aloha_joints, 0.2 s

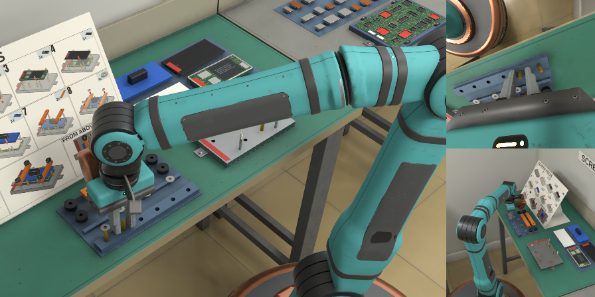R joints -60 -14 121 0 73 60, 277 378 32, 0 0 -100, 0 100 0, 20. Camera -451 742 984, 57 -46 -68, -58 -81 6
[-1.053, -0.251, 2.119, -0.004, 1.274, 1.053, 0.18]

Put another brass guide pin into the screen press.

[-1.052, -0.251, 2.119, -0.003, 1.275, 1.052, 0.00]
